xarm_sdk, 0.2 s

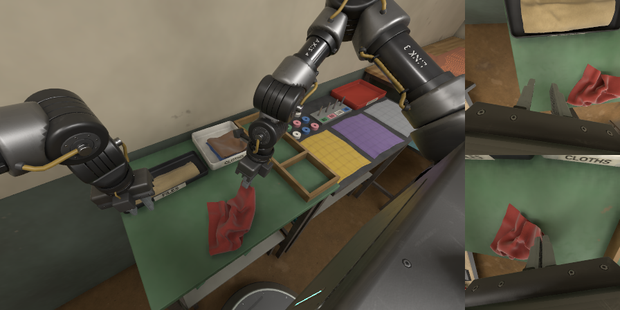R 410 -96 97, 6 14 -99, 26 -96 -12, 2. L 486 184 136, 0 -12 -99, -34 -93 11, 30. Base. Camera 161 175 615, 52 -43 -74, -60 -80 5
right.set_servo_cartesian([410.4, -96.4, 97.0, -172.9, -5.2, 14.5])
right.set_gripper_position(19)
left.set_servo_cartesian([485.6, 184.5, 136.0, 173.8, -2.4, -19.9])
left.set_gripper_position(229)
base.move(0.0, 0.0, 0.0)

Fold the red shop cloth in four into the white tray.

right.set_servo_cartesian([409.2, -116.6, 75.0, -171.7, -2.9, 8.5])
right.set_gripper_position(16)
left.set_servo_cartesian([488.6, 167.8, 124.8, 174.8, -2.1, -19.9])
